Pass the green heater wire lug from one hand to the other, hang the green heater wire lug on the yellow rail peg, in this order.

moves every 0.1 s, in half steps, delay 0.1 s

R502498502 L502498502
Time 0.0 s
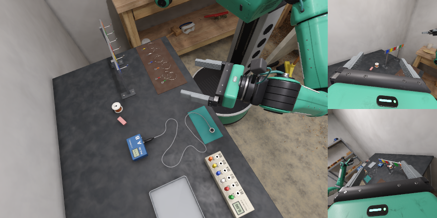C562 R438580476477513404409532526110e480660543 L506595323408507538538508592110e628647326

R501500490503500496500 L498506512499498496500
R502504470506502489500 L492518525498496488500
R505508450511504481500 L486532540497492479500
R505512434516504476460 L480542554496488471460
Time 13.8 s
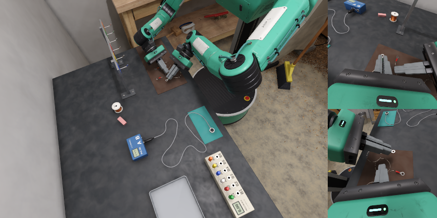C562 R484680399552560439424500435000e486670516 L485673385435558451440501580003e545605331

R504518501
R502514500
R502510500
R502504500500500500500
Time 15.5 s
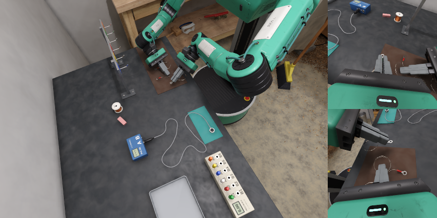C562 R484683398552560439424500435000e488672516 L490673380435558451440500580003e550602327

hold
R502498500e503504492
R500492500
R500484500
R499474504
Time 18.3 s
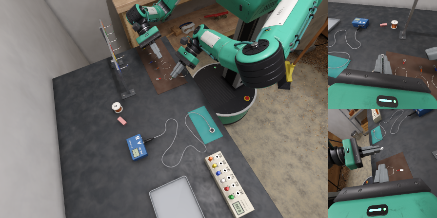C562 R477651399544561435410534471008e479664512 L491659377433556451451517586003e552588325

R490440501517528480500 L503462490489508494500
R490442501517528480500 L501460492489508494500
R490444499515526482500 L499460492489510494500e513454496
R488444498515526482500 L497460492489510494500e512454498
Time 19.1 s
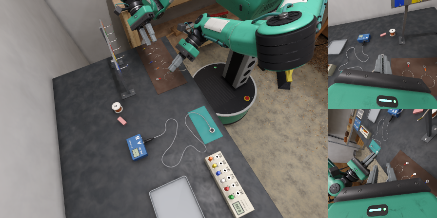C562 R471627398535566434422560519026e469653502 L490642372430553451466536587003e557571323

R482460481517526482500e483470461 L481458491489510494500
R481462479517526482500e486468456 L477456491489512494500
R480464473515528482500 L473456492487512494500
R476466470515528482500 L469456493487510494500e507460509
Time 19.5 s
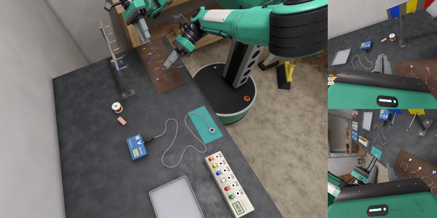C562 R466619393532569435438567541026e466646494 L485633370429551452475546585003e560562324

R476472468517526482500 L467460493488510496500e504464513
R475474466517526482500 L467462493488510496500
R475474460515528482500 L471466494491508495500
R473476460515528482500 L474468496493508495500
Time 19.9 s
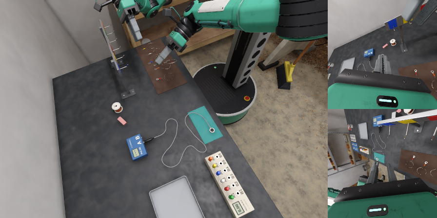C562 R461613385529573438458568560026e463638485 L477625368428550452483554582003e562554326

R475480460515526482500 L476472497492508497500
R479482461515526482500 L478476497492506499500
R488490458514524484500 L484480498494504499500
R498502455512522488500 L488482498494504497500
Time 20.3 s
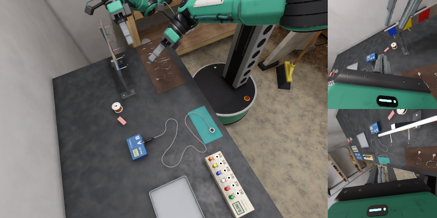C562 R455609376528576441481565574026e462629476 L472619367427549453489559580003e563550327

R518516462507514493500 L490486499
R531526470503506496500e522518477 L494490499498502500500
R529526482 L498494502
R522518489
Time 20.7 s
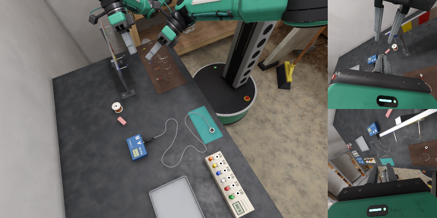C562 R459614368527577442492562578026e465628469 L470617366426549453491561579003e563548328

R513508496
hold
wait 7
R501498504
hold
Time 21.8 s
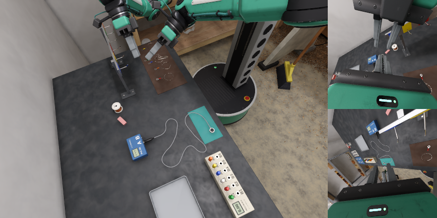C562 R461615367527577442491562578026e467631468 L470617366426549453491561579003e563548328

hold
hold
R510508499500500500497
R517516496
R519520495500498502497
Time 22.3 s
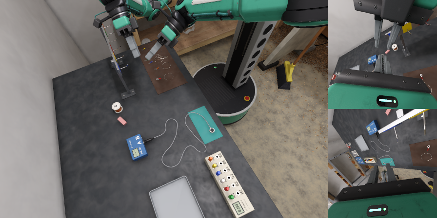C562 R462616367527577442492562578023e467631468 L470617366426549453491561579003e563548328

R517518494
R515514496
R511508495
R504504499
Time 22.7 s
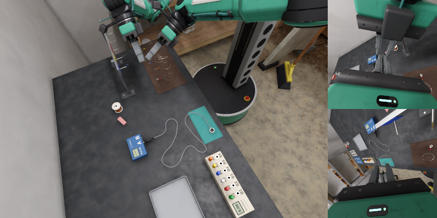C562 R465621365527577443490562578020e469634468 L470617366426549454491561579003e563548328

hold
hold
R502498502500500500497
hold
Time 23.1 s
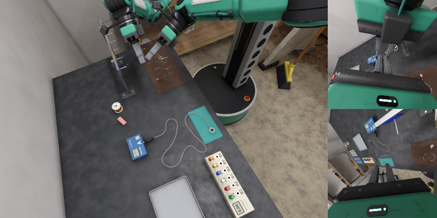C562 R466621364527577443490562578020e469634468 L470617366426549454491561579003e563548328

R502498502500500500497
hold
R502498502500500500497
hold
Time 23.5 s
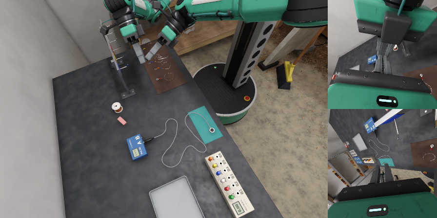C562 R466621364527577443490561578014e469634468 L470617366426549454491561579003e563548328

R502498502500500500497
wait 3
L502498502500500500527
hold
hold
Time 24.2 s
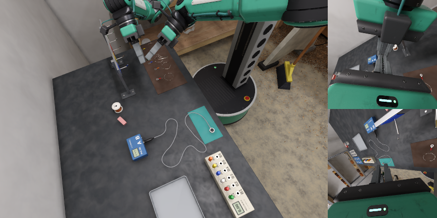C562 R466621364527577443490561578011e469634468 L470617366426549454491561579012e563548328

hold
L509492507e499492506
L522484517
L538474518
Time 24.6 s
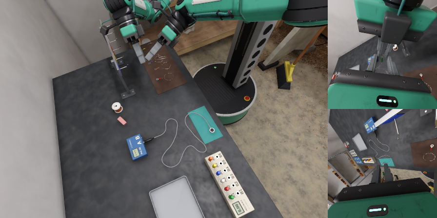C562 R466621364527577443490561578011e469634468 L470617366426549454491561579030e563548328

L547470509
L545474482e549488481
R502498502 L536486447e569500468
L529494423e581516459
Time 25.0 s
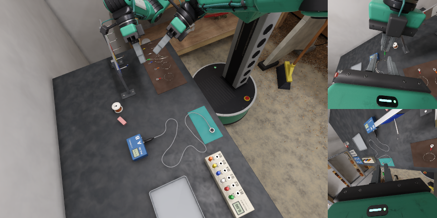C562 R466621364527577443490561578011e469634468 L479611367426549454491561579030e571544326

L524498417e583522459
R499498506501500506500 L521498424e576536463
R496498514502502514500 L517496438e566550463
R491498519503504523500 L515498450
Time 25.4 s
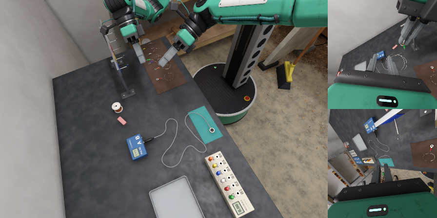C562 R465621365526578443489561579011e469634468 L484611350426549454491561579030e589549318

R489496523506504531497 L512498461
R491496523504504527500 L507498479
R494496513502502512500
R497500506 L499498504
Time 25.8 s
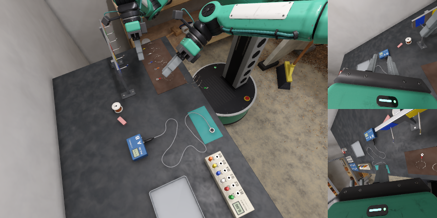C562 R464621368510583445481556581000e466632472 L487611341426549454491561579030e598555314

hold
hold
hold
hold
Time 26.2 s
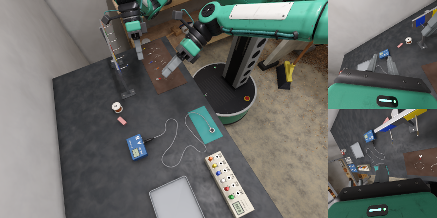C562 R463621369508583445480555581000e465632472 L487611341426549454491561579030e598555314

hold
hold
hold
hold
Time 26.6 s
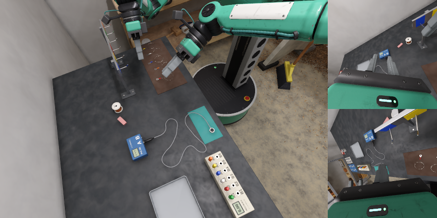C562 R463621369508583445480555581000e465632472 L487611341426549454491561579030e598555314

hold
hold
hold
hold
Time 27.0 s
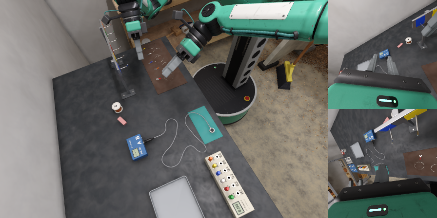C562 R463621369508583446480555581000e465632472 L487611341426549454491561579030e598555314

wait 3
R501498504500500500540
hold
hold
R500498502
hold
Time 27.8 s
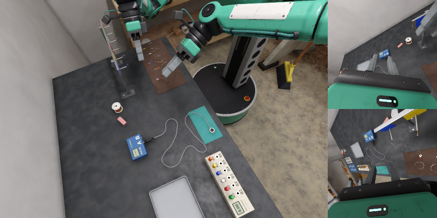C562 R463621369508584446480555581040e465632472 L487611341426549454491561579030e598555314

hold
hold
hold
L525498492501504494500e532524490
L552500479500508488500e571538482
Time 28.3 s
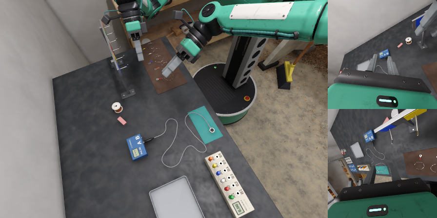C562 R463621369508584446480555581040e465632472 L487611341426549454491561579030e598555314

L576500466500510484500e603540485
L591500461501512482500e622554491
L597500457501512478500e630562499
L595500457501512478500e620562509
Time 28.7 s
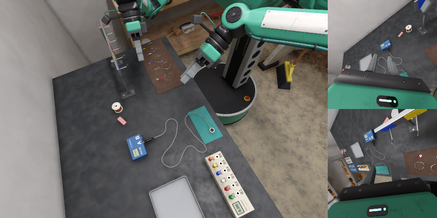C562 R463621369508584446480555581040e465632472 L502612334429557459504561579030e620565310

R499498504 L593500459501512478500e611560518
L595502459501512478500
L597502459501514478500
L599506460501514476500
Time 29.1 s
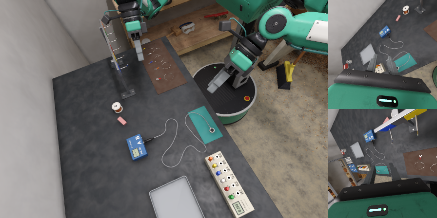C562 R463621369508584446480555581040e465632472 L523612324436569466521558578030e646579314

L598518466500514472500
L595530471500516470500
L588542480501518468500
L580552491501518466500e529542522
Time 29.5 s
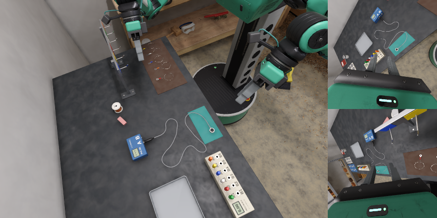C562 R463621369508584446480555581040e465632472 L546618315449582474543551574030e662596322

L571560500501518466500
L564564505501516468500
L559566509501516468500
L555562510500516470500
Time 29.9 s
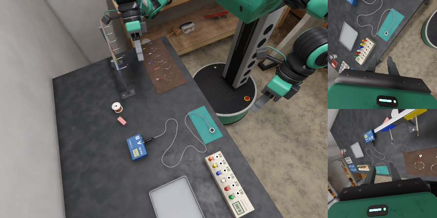C562 R463621369508584446480555581040e465632472 L561632315467592480564537568030e669604327

L545552509500514474500e509508507
L535542509501510480500e503504505
L525528508500508486500e506496503
L517518507501504490500e502488498
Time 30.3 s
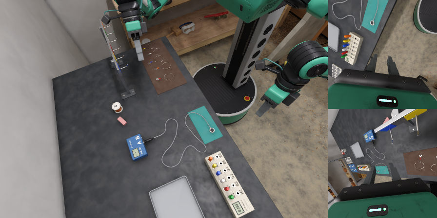C562 R463621369508584446480555581040e465632472 L570643316482597483575525561030e671606330

L510506503501502496500
hold
hold
hold
hold
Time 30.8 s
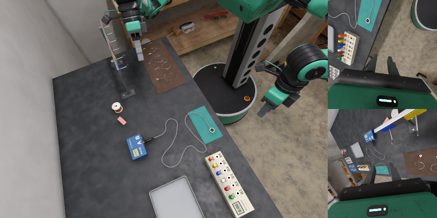C562 R463621369508584446480555581040e465632472 L572645316484597484577522560030e672605330

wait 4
L499498504
hold
hold
hold
R519500511495492503500 L503500507504500501500
R540504518491484507500 L505506509508500503500
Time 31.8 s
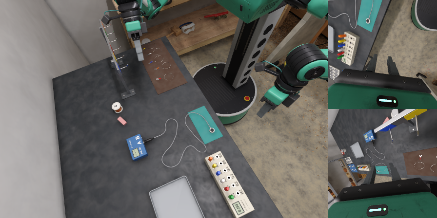C562 R463621369508584446480555581040e465632472 L571645316484597484577522560030e672605330

R559508525486478510500 L506510513509500505500
R571508526482474512497 L508512515513500508500
R575510529482472512500 L510516516517502510500
R575510529484472510497 L510518516517502510500
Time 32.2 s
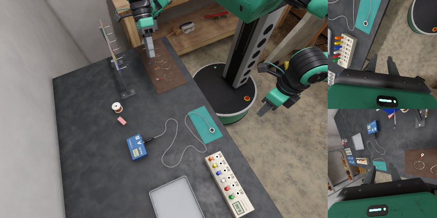C562 R475623373511579439464560571037e467639478 L572647318481598491576520561030e675608333

R575510529484470510500e517540525 L510518518517500509500
R575510529482470512500e519540525 L512516518519500509500
R576510531482472512500e519536525 L510516518519500511500
R576510531484472512500e517532525 L510516518517500510500e515526524
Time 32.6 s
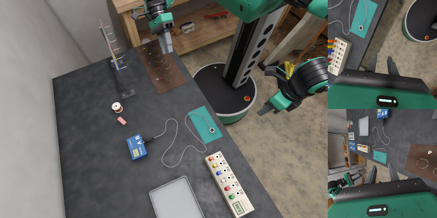C562 R489625378517573434447564556034e470648484 L574651321475597503576518563030e679612338

R576510531484470512500e517530523 L510516518517502510500e513526524
R576510531484470512500 L512516518517502509500e511522522
R576512531482470510500 L512516518519500509500
R576514531482470510500 L510516518519500511500
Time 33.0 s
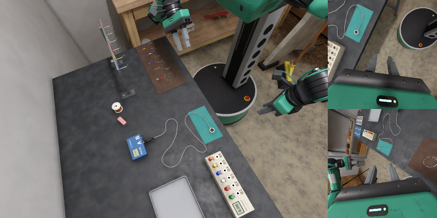C562 R506628384525566429431563535034e473654489 L576655324467593517575515564030e683618344

R576520533482472512500 L510516518517502510500
R576524533482472512500 L510516516517502509500
R578530534484470512500 L510514516517500509500
R580536534484470512500 L510514516517500509500e507520521
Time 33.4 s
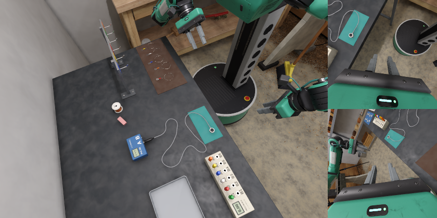C562 R525633391537558428420559507034e478661496 L579660328460587531575511566030e685621349

R580542536484472512500 L510512516515500508500e505518519
R579550538482472512500 L508510513513500508500e502516514
R575552537484474510500 L506508511509502505500
R570550534486474510500 L505506509507502505500
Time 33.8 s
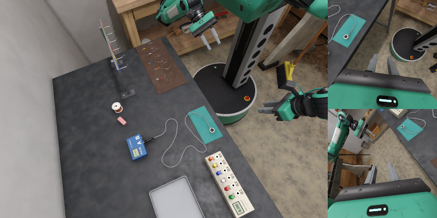C562 R542642398547554430415550482034e484668504 L581663331455580541574508567030e687625354

R559544529489478508500 L505504509508500503500
R545536523489484506500 L505504507506500503500
R532524517493488503500 L503502507506500503500
R520514513496492501500 L503502507
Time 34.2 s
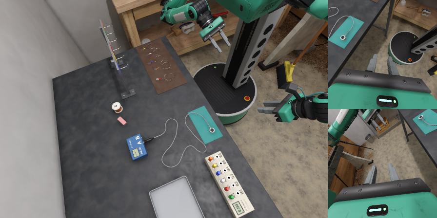C562 R554651403554551433416543466034e489672511 L581664332454576545574506566030e687626355

R511506508498496502500
hold
hold
hold
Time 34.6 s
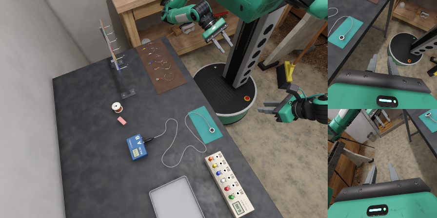C562 R558654405556550434418540460034e490673513 L582665332453575547574505567030e688626356

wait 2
R500502502 L500500502
R500508502e500510498 L500506502e498514500
R502514502e500518498 L502514502e498522500
R502520502e500524498 L502520502e500526500
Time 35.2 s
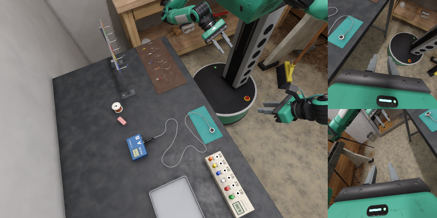C562 R558655405556550434418540460034e490674513 L582666332453575547574505567030e687627356

R502526502e500528498 L500526502e500528498
R499534504e500536498 L500532502e500536498
R500538502e500540500 L502538502e500540498
R500544502e502542502 L502544502e500540500
